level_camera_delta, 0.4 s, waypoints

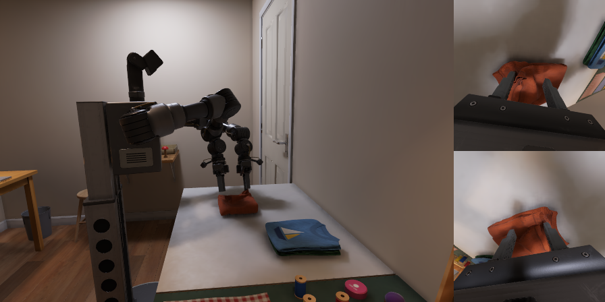R -32 403 1166, 11 94 -32, 15 30 94, 57. L 91 402 1179, 5 87 -50, 6 -50 -86, 58. Base. Camera 468, 0 18 98, 100 2 0

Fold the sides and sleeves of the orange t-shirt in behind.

R497452492522502502500 L506454499528500502500 B500500500
